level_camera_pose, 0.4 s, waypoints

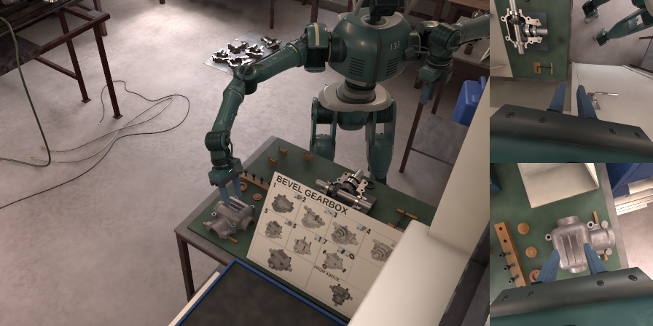R -54 1186 1081, 21 94 -25, -63 -7 -77, 46. L 545 897 1219, -1 100 0, 71 1 71, 22. Base. Camera 2157, -1 69 72, 100 1 0
R486797520521594475437493423046 L636724555499600500571501571022 B500500500

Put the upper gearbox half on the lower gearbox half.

R486803520520594474437492423046
